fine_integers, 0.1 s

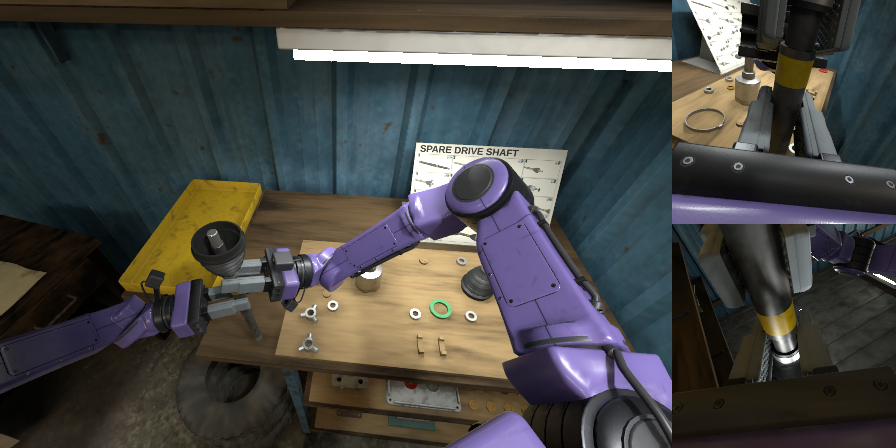R 490 23 262, 7 95 31, -100 7 0, 28. L 489 11 191, -16 -99 0, -99 16 -1, 25. Base. Head -23 45. Camera 121 -33 713, 65 -28 -71, -40 -92 0
48980,2269,26206,-9343,10019,12831,2751,48896,1051,19122,10893,-12866,10957,2461,0,0,0,-4086,7849

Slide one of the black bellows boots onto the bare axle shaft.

49179,2075,24215,-9438,10208,12785,1917,49001,1136,19114,10896,-12800,10908,1453,20,0,5,-4073,7850
